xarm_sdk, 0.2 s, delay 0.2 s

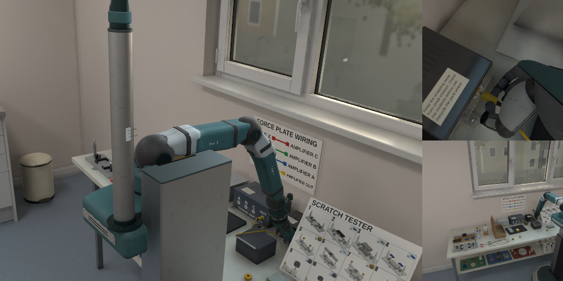R 15 -617 32, 55 -42 -72, -80 -4 -59, 2, tips 17 33 106, 18 57 108, 7 44 66. Base. Camera -869 639 1012, 69 -63 -36, -66 -75 6
arm.set_servo_cartesian([14.8, -617.3, 31.7, -140.5, -21.1, -104.0])
arm.set_gripper_position(19)
arm.move_thumb(17.3, 33.4, 106.2)
arm.move_index(18.4, 57.3, 108.0)
arm.move_middle(6.5, 43.6, 65.6)
base.move(0.0, 0.0, 0.0)

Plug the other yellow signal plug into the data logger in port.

arm.set_servo_cartesian([16.1, -626.2, 33.5, -140.4, -21.2, -103.9])
arm.set_gripper_position(0)
arm.move_thumb(18.8, 42.7, 100.9)
arm.move_index(20.4, 45.3, 100.9)
arm.move_middle(6.5, 44.6, 62.6)
base.move(-0.1, 0.0, 0.0)
